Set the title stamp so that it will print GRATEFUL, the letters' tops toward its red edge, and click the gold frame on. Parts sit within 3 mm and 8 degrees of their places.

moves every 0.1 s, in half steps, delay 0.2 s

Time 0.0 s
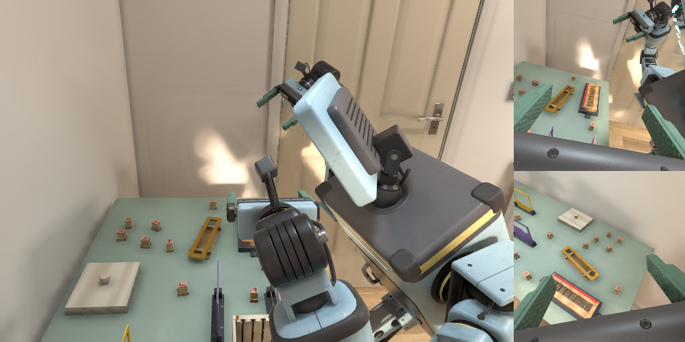C525 R515579516425550457437466570110e576616578 L510579393492522597600498509110e551632322

hold
R500496500 L500496500
R502488500e512486501 L502488500e504486500
R502476502e518472500 L502476502e508472497
R502466502e518462500 L504464502e508460499
R502456500e512454501 L502456500e506454501
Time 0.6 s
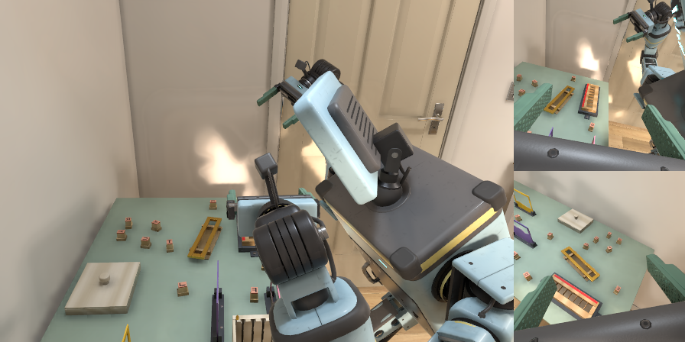C525 R515576516425550457437466570110e578613578 L510576394492522597600498509110e552629322

R500450500e508450501 L500450500e504448504
R500456500500500502500e506456501 L500456500e504454504
R500456500e506458501 L500456500500500502500e506454503
R500458500e506456501 L500458500e506454501
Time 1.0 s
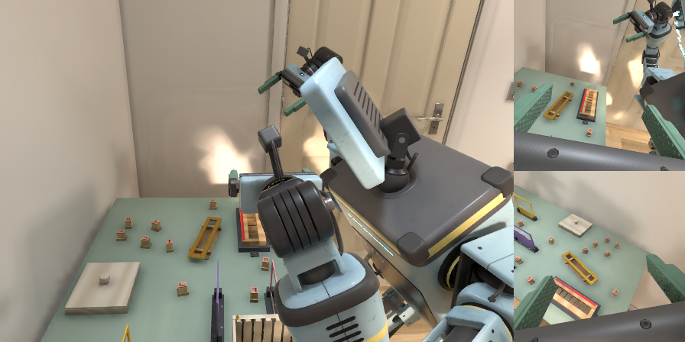C525 R515566517425550457437465570110e580602578 L511566394492522597600498509110e553619323

R500458500e504456502 L500460500e506456501
R500458500e504456502 L500458500e504454502
R500458500e504458502 L500458500e504456504
R500460500e502458502 L500460500e504456504
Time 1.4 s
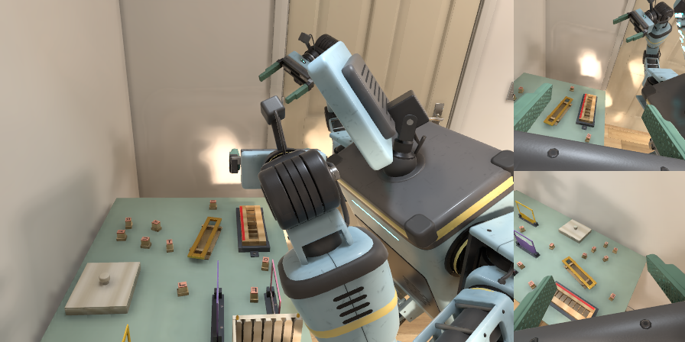C525 R515557517425550457437465570110e581592579 L511556394492522597600499509110e554609323

R500458500e504456502 L500458500e506454501
R500462500e504460502 L500462500e506456501
R502460500e504460502 L500462500e506458503
R500458500e502456502 L500456500e506454503
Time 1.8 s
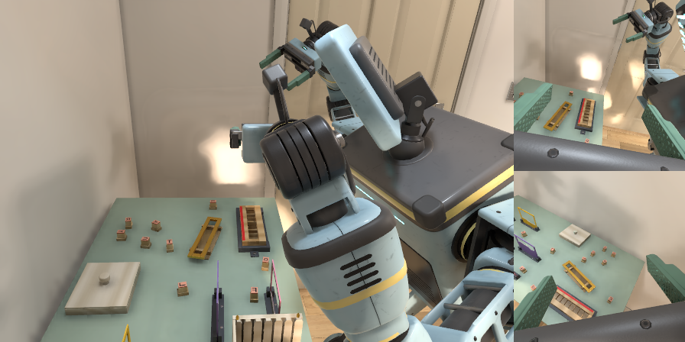C525 R515548517425550457437465570110e582583579 L511548394492522597600498509110e555599323

R500458500e504458504 L500458500e506454503
R500458500e504456504 L500458500e508452503
R500458498e506454503 L500458500e508452503
R498460498e506454503 L500460500e508454503
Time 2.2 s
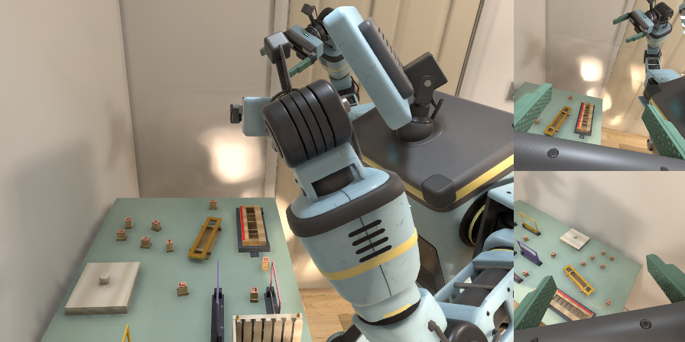C525 R516539517425549457437465570110e583573579 L511538394492522597600499509110e557589324

R498468500e508460503 L498470498e510460503
R498478498e512466505 L496480498e514468503
R496490498500500498500e510476503 L496494498500500498500
L496502498
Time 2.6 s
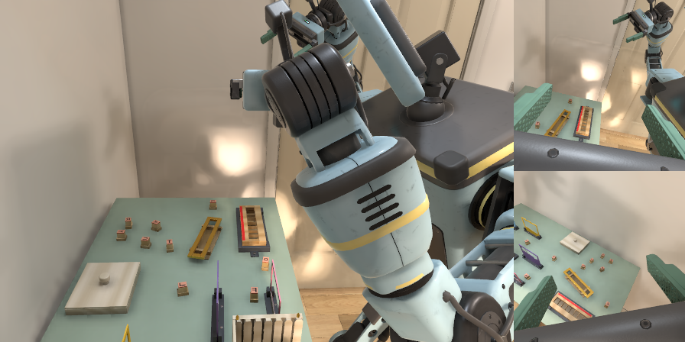C525 R515532516425550457437465570110e584565580 L510531394492522597600498509110e559581325

R498502500
L502494502
hold
hold
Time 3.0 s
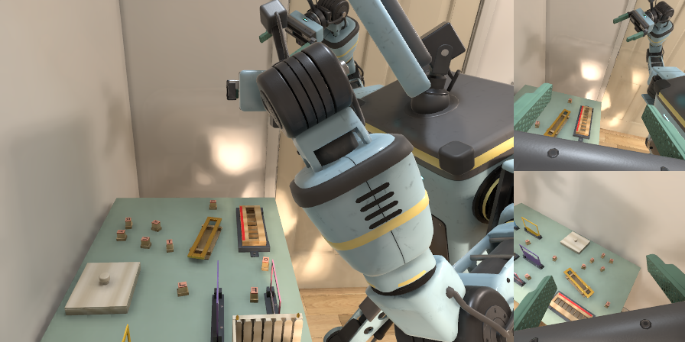C525 R514532516425550457437466570110e585563580 L510532393492522597600498509110e559580325

B499498500
B498494500
B496488500
R500500504 B495482500
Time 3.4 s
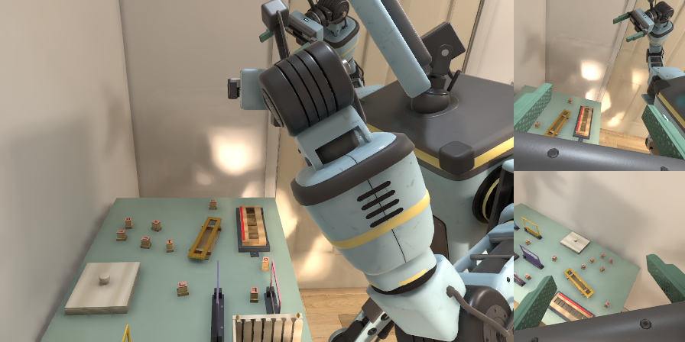C525 R515532517425550457437466569110e585563582 L510532394492522597600498509110e559580326

B493476500
B491472500
B490468500
B489466500
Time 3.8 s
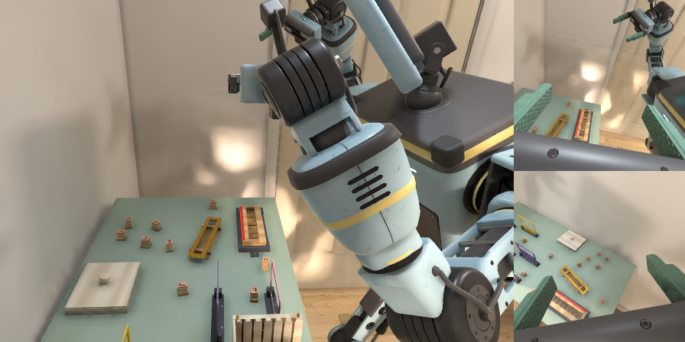C525 R514532527425550457437466570110e584563591 L509532404492522597600498509110e559580336

B489465500
B489465500
B489465500
B490467500
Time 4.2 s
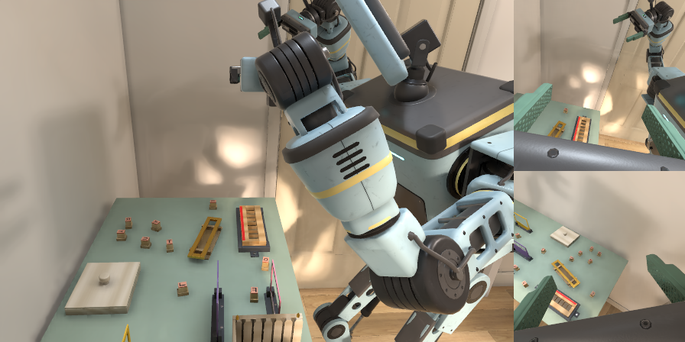C525 R514532543425550457437466570110e584563607 L509532420492522597600498509110e558580352

B491470500
B492474500
B493480500
B495485500
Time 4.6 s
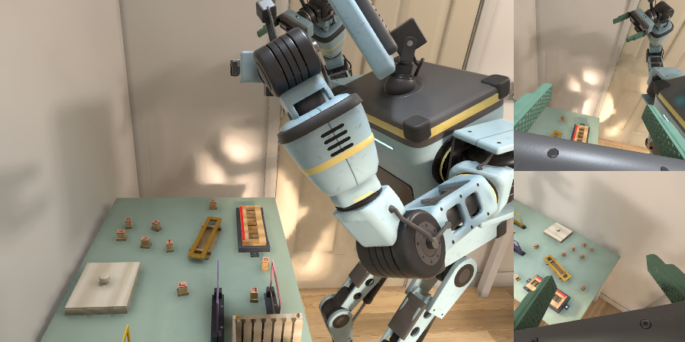C525 R513532557425550457437466570110e583563621 L508532435492522597600498509110e558580366

B497491500
hold
hold
hold
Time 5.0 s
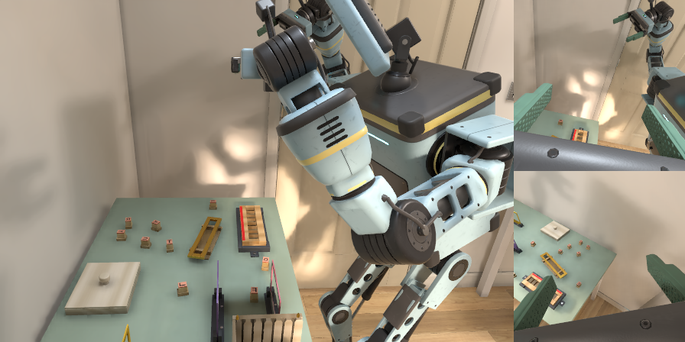C525 R513532562425550457437466570110e583563626 L508532439492522597600498509110e558580370

hold
hold
hold
hold
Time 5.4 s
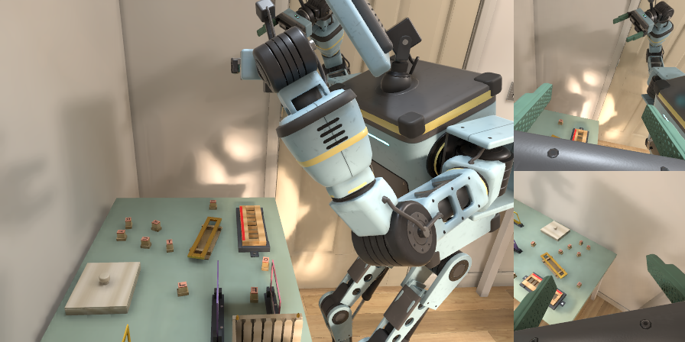C525 R513532561425550457437466570110e583563626 L508532439492522597600498509110e558580370

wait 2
R496504498
R484510497498500496500
R469520493497500492500e470502501
R455532486497500488500e452506502
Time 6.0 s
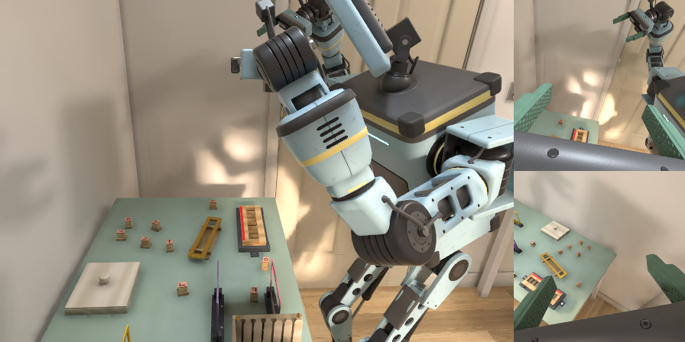C525 R512532561425550457437466570110e583563626 L508532439492522597600498509110e558580370

R440546477495500484500e444508501
R431558470494500482500e431510496
R426572460496500478500e419514493
R425582448498500478500e413516487
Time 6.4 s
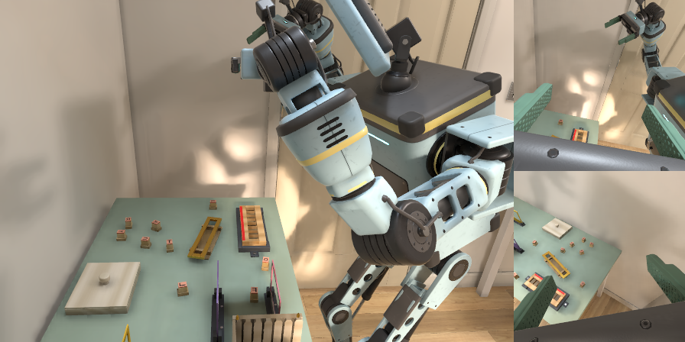C525 R501541557431556455434475571110e570565626 L508532439492522597600498509110e558580370

R424594434500500476500e408516482
R431604424500498476500e403522474
R443612415502496478500e405528466
R454618408506496477500e404530460
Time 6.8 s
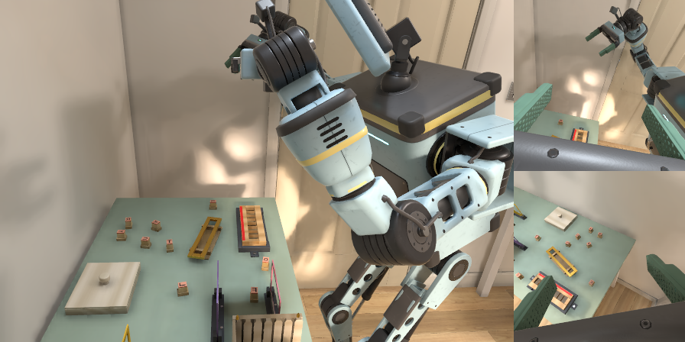C525 R485560545442567454430488570110e550569622 L508532439492522597600498509110e558580370

R468622402506494479500e408530452
R483622399508494481500e418530451
R498618402509492483500e423530444
R510604407509492487500e431530444
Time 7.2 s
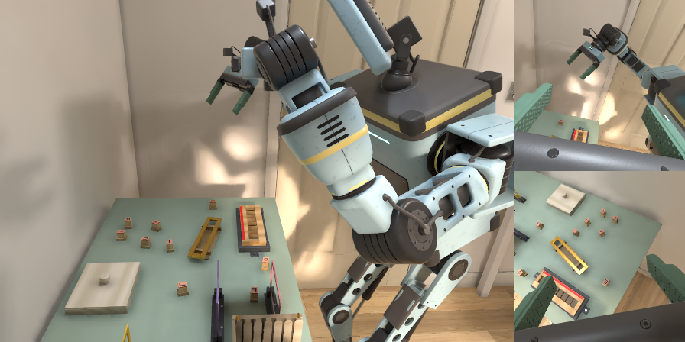C525 R477586525455577455426497567110e530576611 L508532439492522597600498509110e558581370

R519600414509492489500e439532443
R526588424507492491500e449528446
R527572436505492494500e462522455
R528560447506492496500e468520459
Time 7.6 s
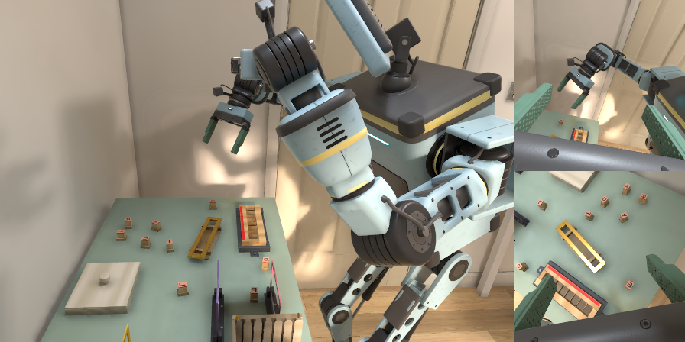C525 R479608505465584458422499563110e517582599 L508532439492522597600498509110e558580370

R523544462504494496500e477514468
R516530475502496498500e486510481
R507512487500498500500
R504504496
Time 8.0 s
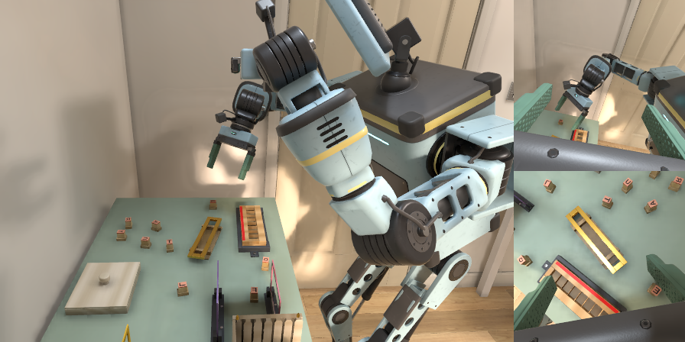C525 R484620495471587460419500559110e512585592 L508532439492522597600498509110e558580370

hold
hold
R511510483502506498460
R523522462502514498460
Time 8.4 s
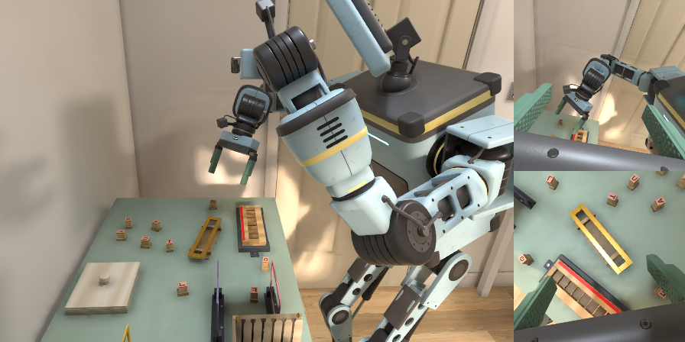C525 R485621494471586459419500558110e511586592 L508532439492522597600498509110e558580370

R537534441504526496460
R546540426505538494460
R551542417507548493466
R551542417507556491500
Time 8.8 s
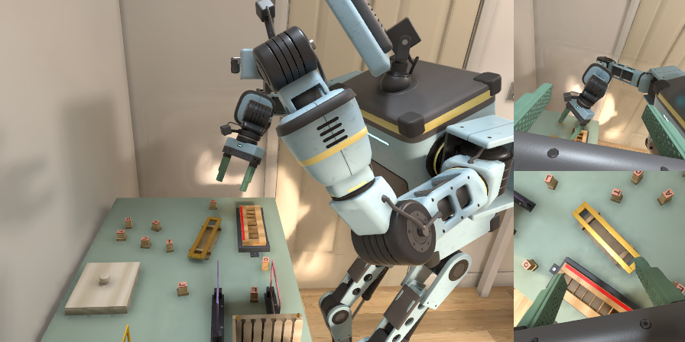C525 R491626484467588466428500569069e503591576 L508532439492522597600498509110e558580370

R555546415505562490500e478534339
R557546415505566490500e489510344
R557546417503566488500e499486352
R552546425503564488500e507474371
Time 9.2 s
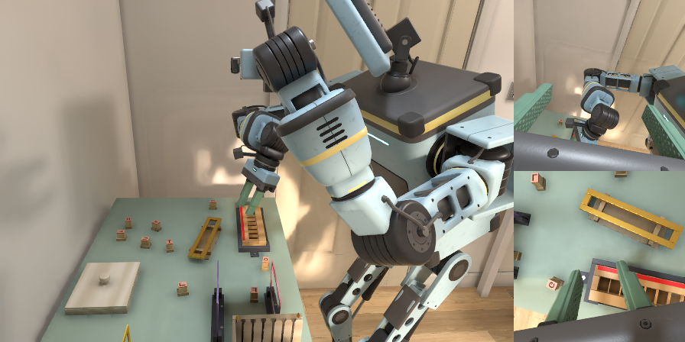C525 R502636466462591485463500593042e498597543 L508532439492522597600498509110e558580370

R543548440501556490500e513478398
R532546453499544492500e518496426
R520540472498526494500
R509534489
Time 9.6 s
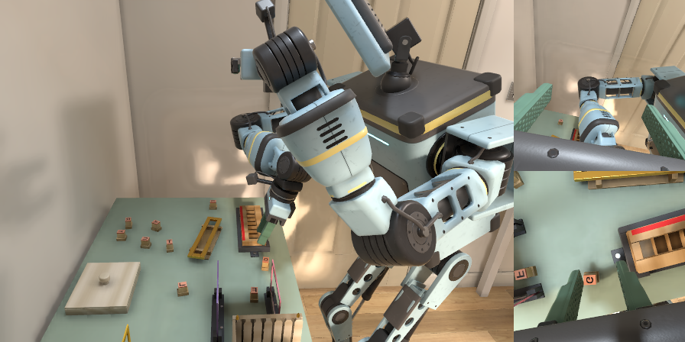C525 R512646451466594503506499600042e500594520 L508532439492522597600498509110e558580370

R502518498
R502506498500500500500
hold
R500500500
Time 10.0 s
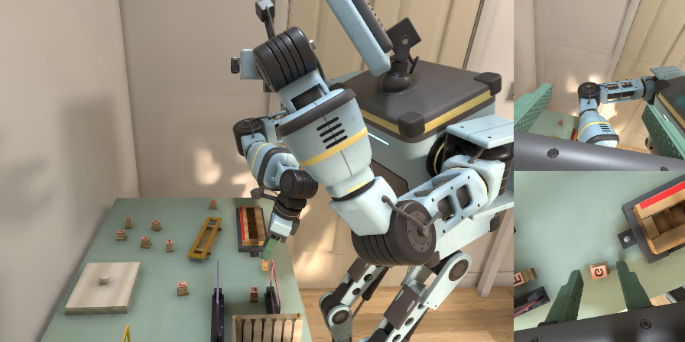C525 R514652449468595504513500599042e502596518 L508532439492522597600498509110e558580370

hold
hold
R500520498500498500500
R500538496500496500500
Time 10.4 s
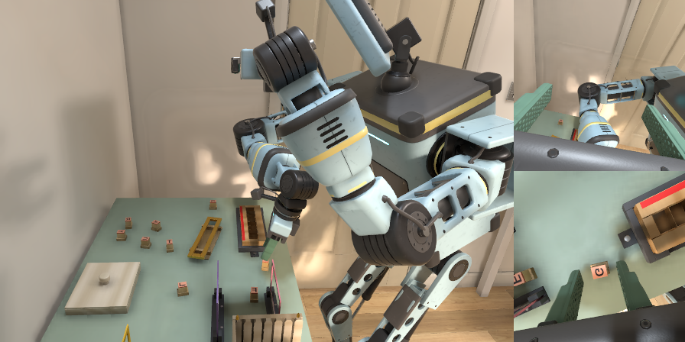C525 R514652449468595505514500599042e502596518 L508532439492522597600498509110e558580370

R500538498500496500500
R498526500
R500514500
hold
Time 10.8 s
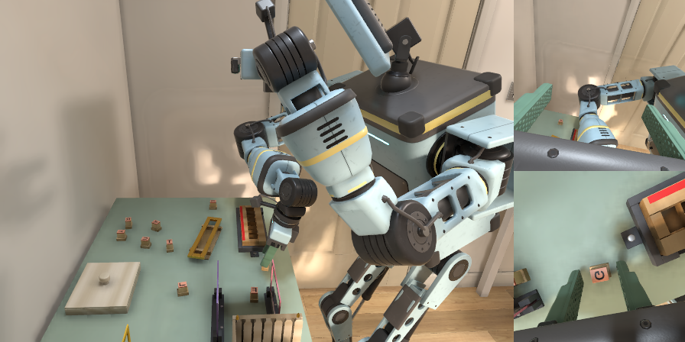C525 R514658448468595504511500599042e503600518 L508532439492522597600498509110e558580370

hold
R500500500500500500468
hold
hold
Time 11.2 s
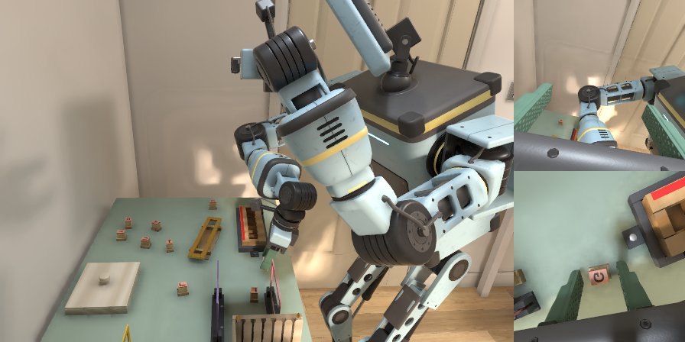C525 R514659448468595504511500599041e503600518 L508532439492522597600498509110e558580370

hold
hold
hold
R498476502500498500500
R497450508500494500500
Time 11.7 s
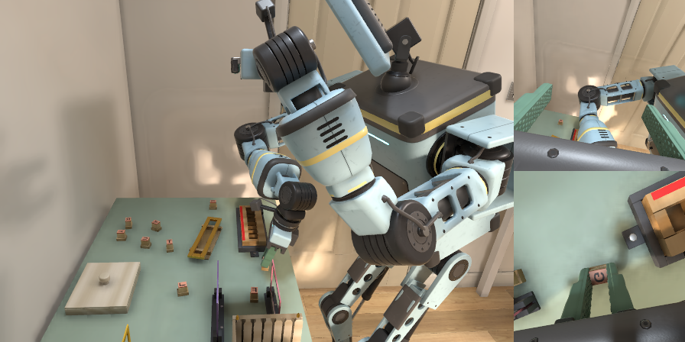C525 R514659448468595504511500599019e503600518 L508532439492522597600498509110e558580370

R492434529500472500500
R490432553500450500500
R486442571498438500500e469448605
R483458580500432500500e478454622
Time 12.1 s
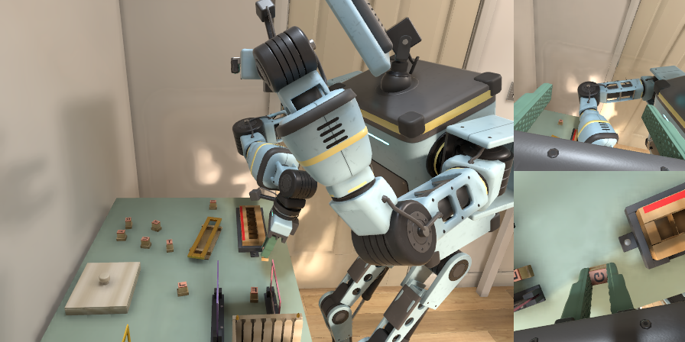C525 R513649452467595499497500600019e498593527 L508532438492522597600498509110e558580370

R483472582500432500500e491464629
R485478582500432500500e504470636
R485486584500432500500e518478637
R485488580500434502500e529478632
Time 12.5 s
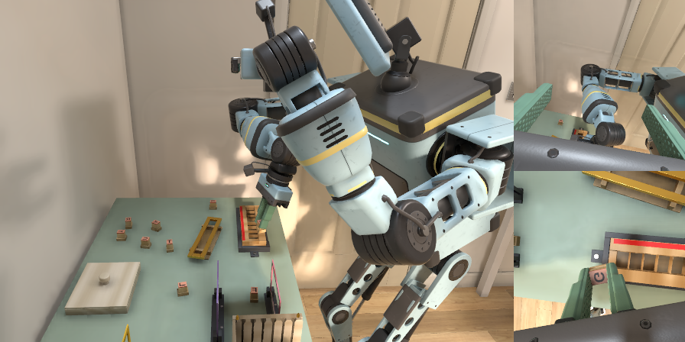C525 R509640470472595483450500586019e496584554 L508532439492522597600498509110e558580370

R486496575500438502500e538484617
R488496571500442502500e543486609
R490500567500446500500e546488594
R489502565500448500500
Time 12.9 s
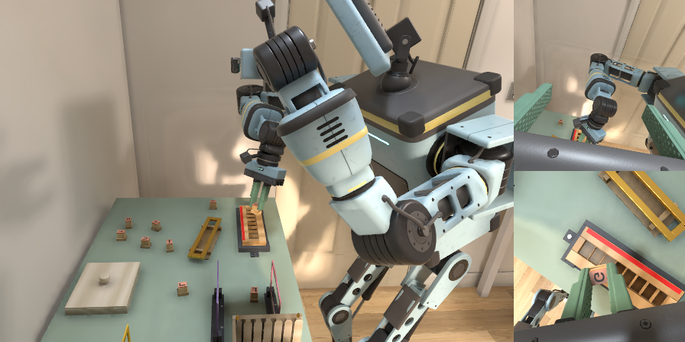C525 R506638487482595473416500554019e504580581 L508532439492522597600498509110e558580370

R489506563500450502500
R489510561500450502500
R489516559500452500500
R491522555500456500500
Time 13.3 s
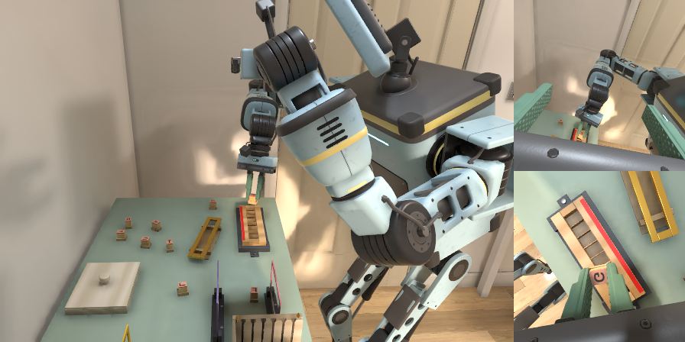C525 R504639501494594468402500518019e514579597 L508532439492522597600498509110e558580370

R495528537502472502500
R497528516502488502500
R498520504
hold
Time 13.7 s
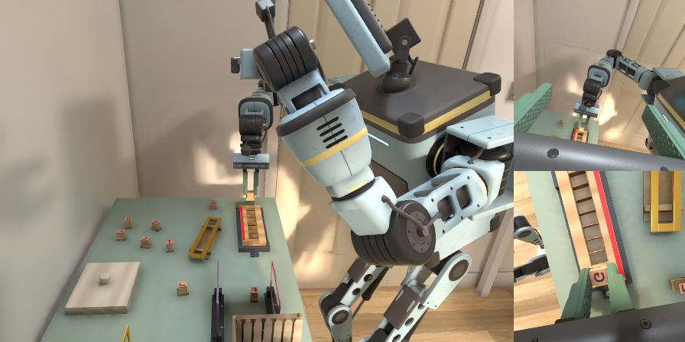C525 R503644510502595468400500492019e520580603 L508532439492522597600498509110e558580370

hold
hold
R502516500
R504532500502500500500
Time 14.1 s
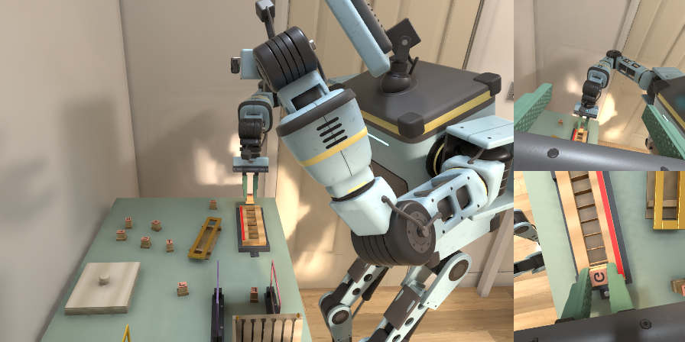C525 R503646511503595468400500492019e520581603 L508532439492522597600498509110e558580370

R502532500
R500522500
R500514502
R502512502
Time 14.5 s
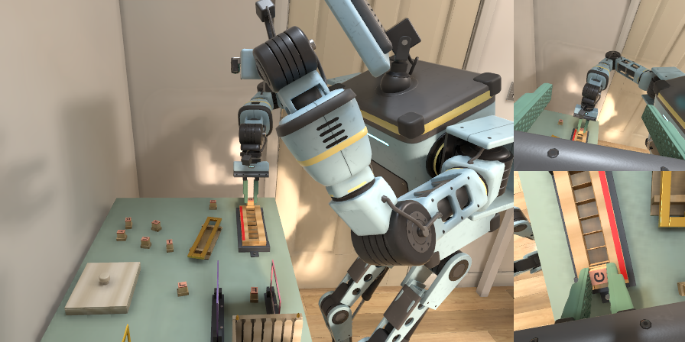C525 R503651511503595469400500491019e519583602 L508532439492522597600498509110e557580370

hold
R500502500
hold
hold
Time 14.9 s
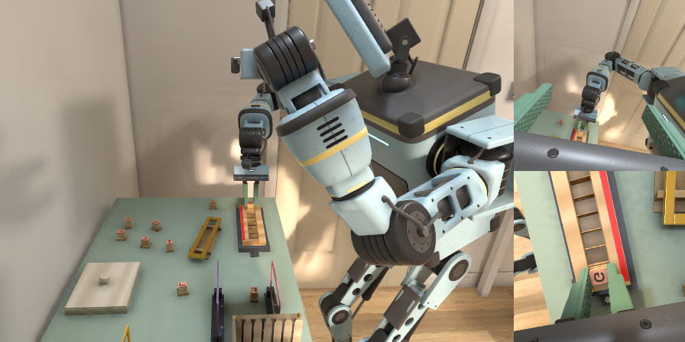C525 R503653511503595469400500492019e519584602 L508532439492522597600498509110e558580370

R500506500e498494498
R500510500500498500511
hold
hold
hold
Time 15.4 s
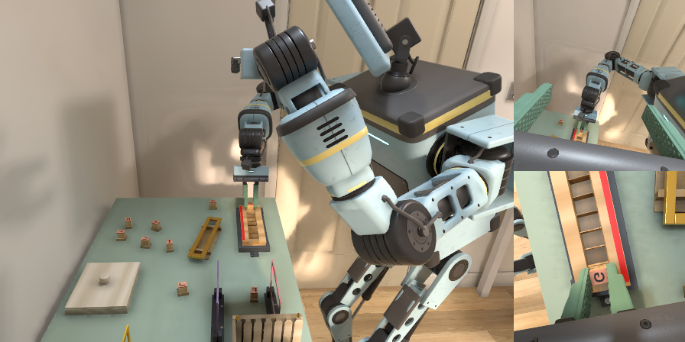C525 R503655511503595469400500491030e519583601 L508532439492522597600498509110e558580370

R500496500500502500512
R498474500
R490452497498504500500
R449448486496524498500
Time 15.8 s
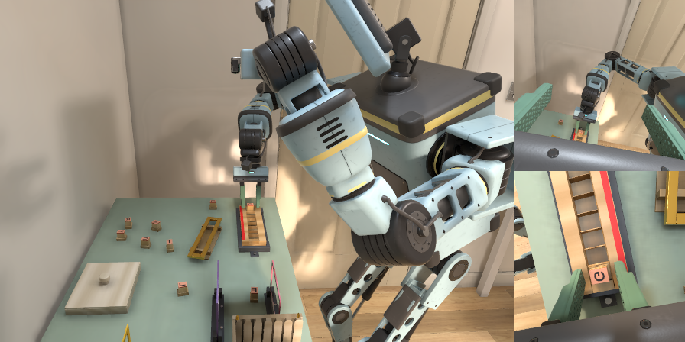C525 R503654511503595469400500491042e519582602 L508532439492522597600498509110e558580370

R404460476492546499500
R375474468490556501500
R367484467490558503500e464496459
R363490469490558503500e462498453
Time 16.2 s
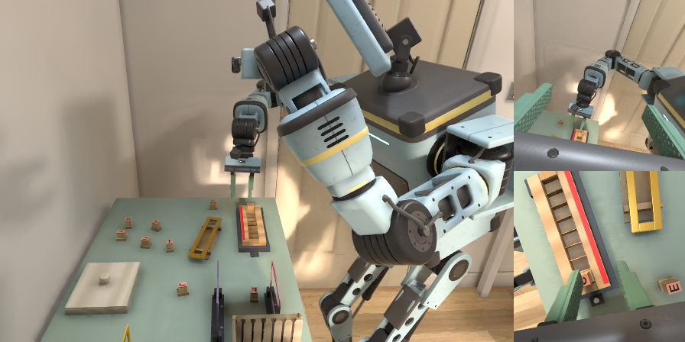C525 R489644507495594465401500514042e516581598 L508532439492522597600498509110e558580370

R363494469490558505500e461502447
R363498469491558507500e461508439
R363500471491558509500e462508435
R363506473493558509500e461510423
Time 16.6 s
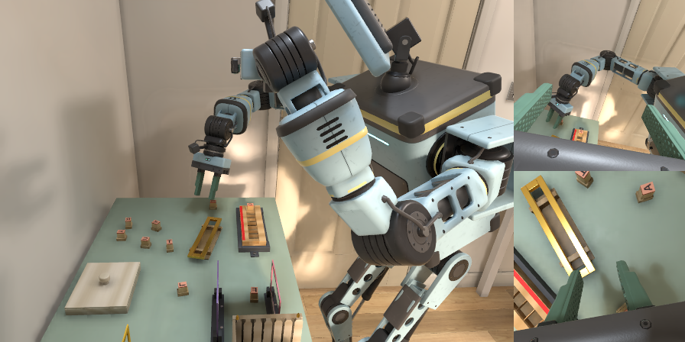C525 R460642501478591465416501554042e507581586 L508532439492522597600498509110e558580370

R365510473493556509500e460512411
R367514473495556508500
R376520476497554508500
R394524481497546510500
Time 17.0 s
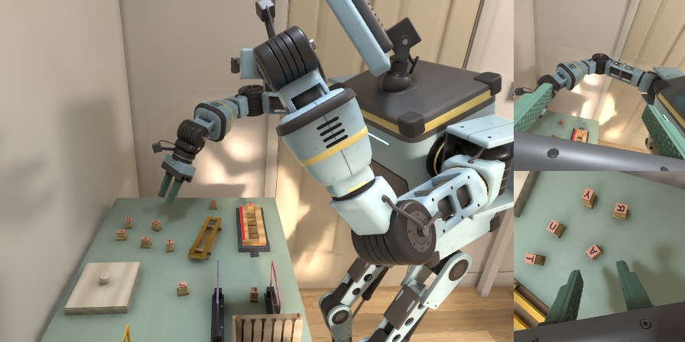C525 R431643495459587473446501584042e499584568 L508532439492522597600498509110e558580370

R417530487499536508500
R447534492501522506500
R476532496500510504500
R492522499
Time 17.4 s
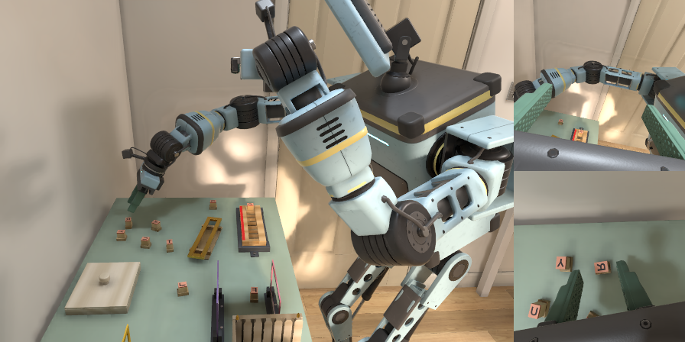C525 R410648491449585486474501597042e496588548 L508532439492522597600498509110e558580370

hold
R500502500
hold
R500504500
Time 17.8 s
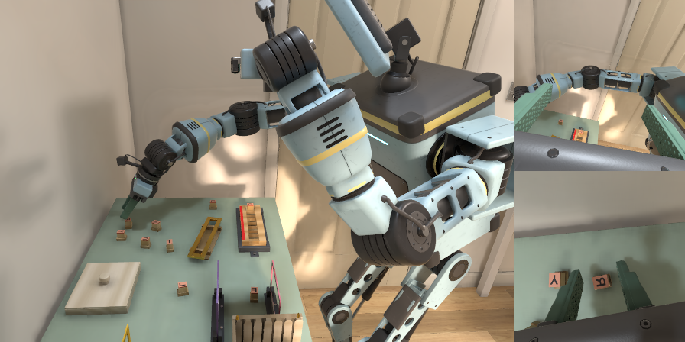C525 R408652491447584487476500597042e496590546 L508532439492522597600498509110e558580370

R504520498
R508534497
R506534498
R500522500
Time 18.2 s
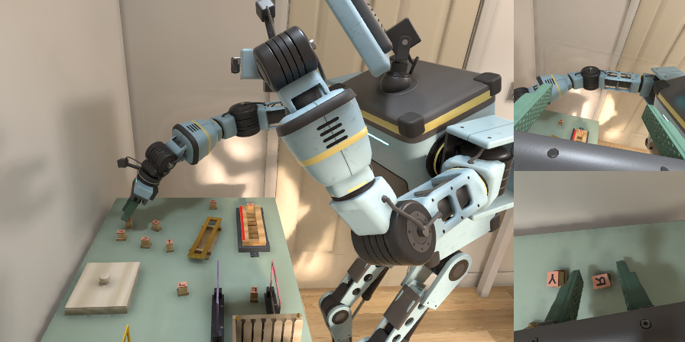C525 R409656490447584487476500597042e496592546 L508532439492522597600498509110e558580370

R500512500
hold
hold
R500498500500500500467
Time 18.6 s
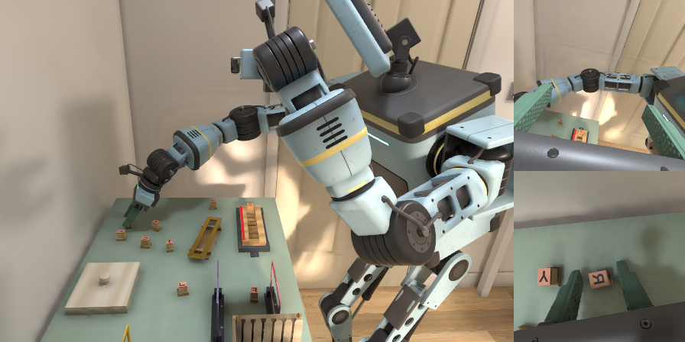C525 R409659490447584487476500597042e497593545 L508532439492522597600498509110e558580370

hold
R500500500
hold
hold
